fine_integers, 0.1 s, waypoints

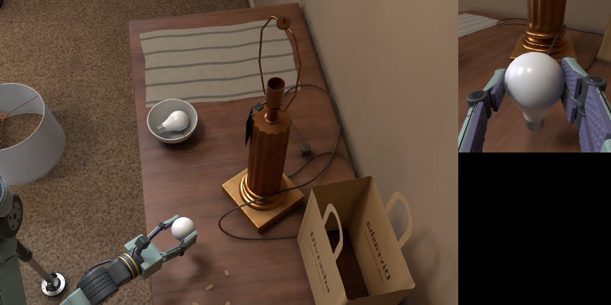R 668 -81 116, 82 53 -22, 55 -84 0, 55. Camera 695 -623 1338, 9 52 -85, 99 -16 0
66801,-8081,11628,-21145,-6252,-16960,5531

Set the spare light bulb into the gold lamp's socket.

69410,-6762,21754,-21124,-6192,-17165,4789
